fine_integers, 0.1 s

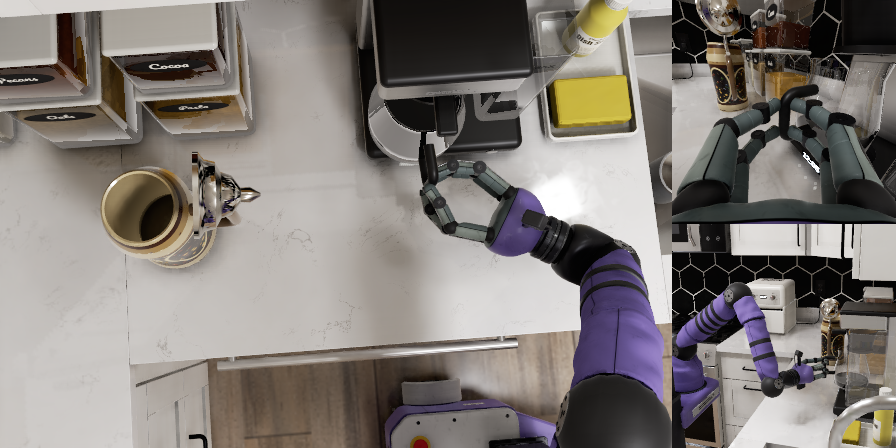R 95 -567 127, 87 -50 0, -50 -86 7, 7, tips 19 -10 146, 18 13 147, -18 11 145, -18 -12 146. Camera 243 -405 1062, -2 -13 -99, -100 8 1
9486,-56691,12657,19134,-4421,18861,719,1869,-992,14611,1842,1327,14694,-1842,1069,14542,-1842,-1241,14593

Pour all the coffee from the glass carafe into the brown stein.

10071,-53546,12840,19471,-3539,19312,0,1804,1617,13013,1842,-2798,11998,-1842,-2534,12239,-1842,2627,12156
